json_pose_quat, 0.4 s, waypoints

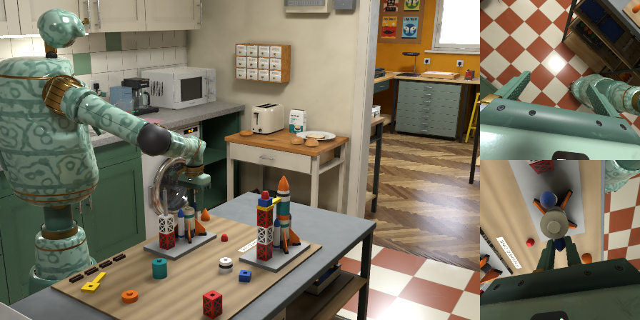R 427 -263 120, 0 0 -100, -48 88 0, 21. L 264 443 271, 43 -25 -87, -51 -86 0, 110. Base. Camera -154 -1830 759, 42 87 -27, 90 -43 0
{"right": {"position": [0.427, -0.263, 0.120], "rotation": [0.002, -0.248, 0.969, 0.000], "gripper": 0.021}, "left": {"position": [0.264, 0.443, 0.271], "rotation": [0.066, 0.932, -0.253, 0.249], "gripper": 0.110}, "base": [0.000, 0.000, 0.000]}

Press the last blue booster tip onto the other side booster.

{"right": {"position": [0.426, -0.264, 0.120], "rotation": [-0.004, -0.248, 0.969, 0.000], "gripper": 0.033}}
